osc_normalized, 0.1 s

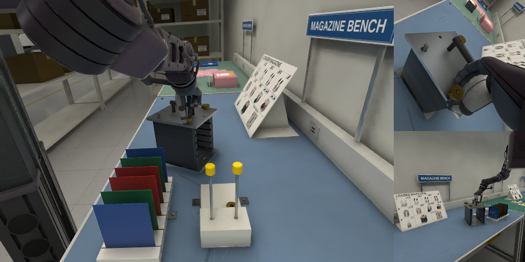R 329 -144 181, 0 -1 -100, 60 80 -1, 31, tips 13 17 104, 20 61 105, 6 62 106, -9 34 53, -19 33 49. Base. Camera 77 -677 415, 43 80 -43, 87 -49 -6

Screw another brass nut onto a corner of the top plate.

[0.002, -0.007, 0.000, 0.011, -0.003, 0.317, 0.21, 0.000, 0.000, 0.000, 0.000, 0.000, 0.000, 0.000, 0.000, 0.000, 0.000, 0.000, 0.000, 0.000, 0.000, 0.000, 0.000, 0.000, 0.000]
